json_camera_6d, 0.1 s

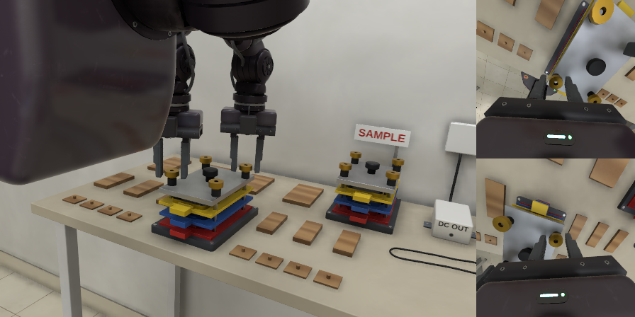R 16 16 798, -6 96 27, 100 7 -4, 38. L -130 25 735, -5 96 27, 100 7 -4, 38. Base. Camera 354, 6 -96 -28
{"right": {"position": [0.016, 0.016, 0.798], "rotation": [0.056, -0.269, 0.962, 0.997, 0.070, -0.038], "gripper": 0.038}, "left": {"position": [-0.130, 0.025, 0.735], "rotation": [0.053, -0.272, 0.961, 0.997, 0.065, -0.037], "gripper": 0.038}, "base": [0.000, 0.000, 0.000]}

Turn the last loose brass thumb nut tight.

{"right": {"position": [0.017, 0.016, 0.798], "rotation": [-0.402, -0.274, 0.873, 0.914, -0.059, 0.402], "gripper": 0.038}, "left": {"position": [-0.129, 0.026, 0.735], "rotation": [-0.405, -0.272, 0.873, 0.913, -0.065, 0.403], "gripper": 0.038}, "base": [0.000, 0.000, 0.000]}
